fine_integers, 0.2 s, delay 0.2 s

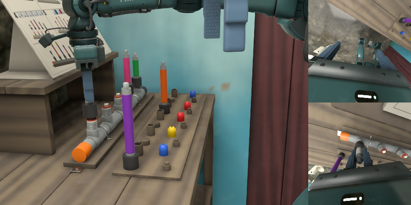R 601 -162 149, 0 0 -100, 23 -97 0, 19. L 368 224 321, 0 0 -100, 0 -100 0, 110. Base. Camera 453 629 365, -1 -96 -29, -100 2 -4
60068,-16220,14860,-31189,-3647,38,1864,36766,22443,32111,31413,15,27,11000,0,0,0

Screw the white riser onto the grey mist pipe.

60071,-16211,14266,-31187,-3640,39,0,36767,22444,32111,31413,14,27,11000,-16,-19,-3
